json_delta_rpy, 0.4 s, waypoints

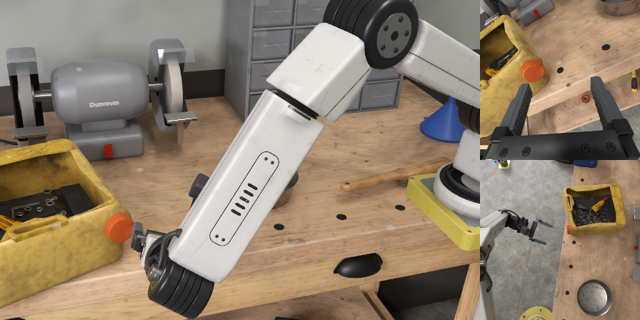R 576 -57 991, -11 -94 -33, -94 21 -28, 68. Camera 721 637 1511, -29 -82 -49, -95 31 4

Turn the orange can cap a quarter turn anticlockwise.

{"arm": {"position": {"x": 31.1, "y": -20.6, "z": -34.8}, "rotation": {"roll": -17.4, "pitch": 11.4, "yaw": 20.2}}}
